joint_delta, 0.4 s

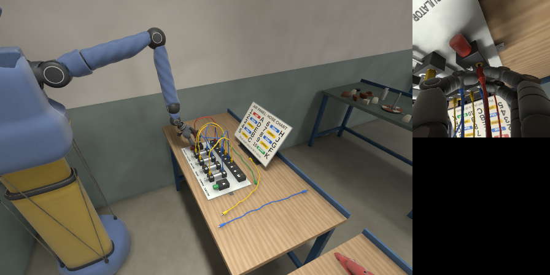R joints -10 106 -93 107 6 -36 126, -42 -977 922, -11 -57 -81, 84 -49 24, 5, tips 0 -16 159, 15 13 160, -15 9 160. Torso joints 923. Base. Camera -1248 -524 1847, 76 -33 -57, -41 -91 -2

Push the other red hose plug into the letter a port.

R500500499496502504500495t500508496i500491496m500496497 B500500500
